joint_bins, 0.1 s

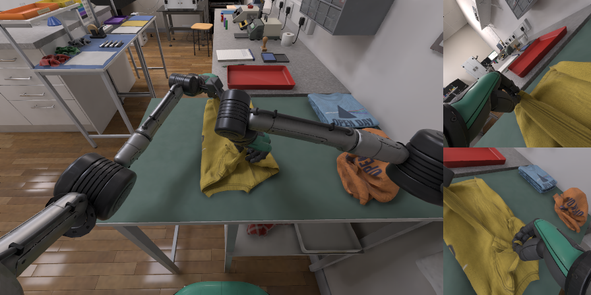R joints 74 29 -77 115 43 -114 141, 457 -56 952, 18 24 -95, 48 -87 -13, 0, tips 16 48 121, 21 59 125, 4 55 124, -13 52 122, -28 54 109. L joints 60 2 -30 51 28 -40 -2, 753 26 940, 37 -16 -92, -84 36 -40, 0, tips 14 -51 120, 20 -60 127, 4 -55 124, -12 -51 122, -28 -53 109. Torso joints 272. Base. Head 0 42. Camera 124 0 1326, 68 0 -74, 0 -100 0

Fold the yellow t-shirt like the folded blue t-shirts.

128 128 128 128 128 128 128 0 128 128 128 128 128 128 128 128 128 128 128 128 128 128 128 127 128 128 129 128 128 128 0 128 128 128 128 128 128 128 128 128 128 128 128 128 128 128 128 128 128 128 128 128
